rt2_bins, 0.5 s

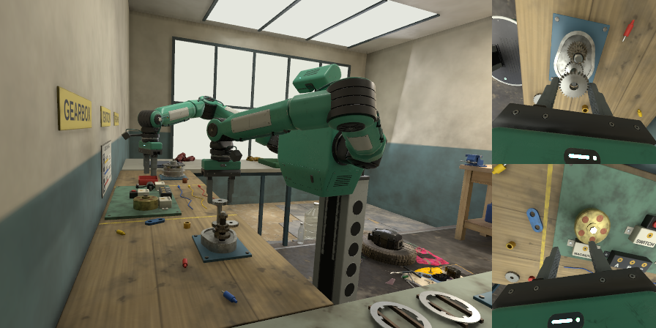R 690 -267 171, 0 0 -100, 26 -97 0, 50. L 555 117 145, 0 0 -100, 99 -15 0, 51. Base. Camera 900 876 360, -49 -86 -12, -87 49 5

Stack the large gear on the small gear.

0 128 128 128 128 128 128 138 128 128 103 128 128 128 159 128 128 128
